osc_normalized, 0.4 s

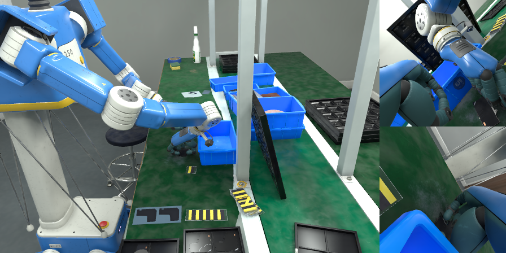R 495 -51 694, 1 31 -95, -100 2 -1, 14, tips 16 27 105, 18 68 107, 6 44 69. L 491 9 769, 35 -7 -94, -92 19 -35, 0, tips 17 -40 106, 19 -51 108, 7 -44 69. Base. Camera 607 -1076 1345, -7 89 -46, 100 5 -5

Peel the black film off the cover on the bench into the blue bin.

[0.000, 0.000, 0.000, 0.000, 0.000, 0.000, 0.76, 0.000, 0.000, 0.000, 0.000, 0.000, 0.000, 0.000, 0.000, 0.000, -0.009, -0.002, -0.015, 0.001, 0.004, -0.007, 0.99, -0.001, 0.006, 0.000, 0.000, -0.007, 0.001, 0.000, 0.000, 0.000, 0.000, 0.000, 0.000]
